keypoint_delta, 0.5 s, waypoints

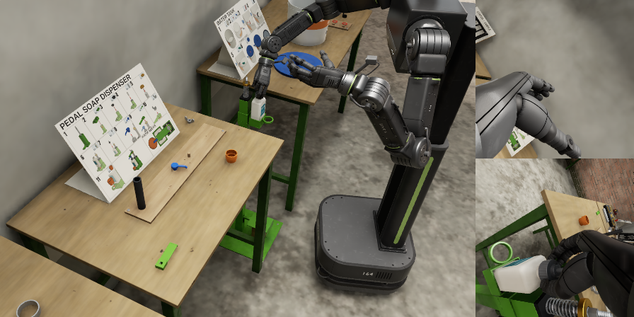R 116 1022 1543, -28 96 4, -4 3 -100, 26, tips 13 21 104, 20 60 105, 5 58 105, -8 33 53, -17 33 48. L 202 584 1067, -45 -16 88, 88 6 47, 81, tips 13 10 103, 18 -89 104, 3 -89 105, -11 -90 102, -24 -88 86. Base. Camera 1934, 2 67 74, 100 -3 0

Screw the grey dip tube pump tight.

R490500476544501518503499568t502520493i499488497m500488495r500500497l500500497 L499500500501500499501500499 B500500500
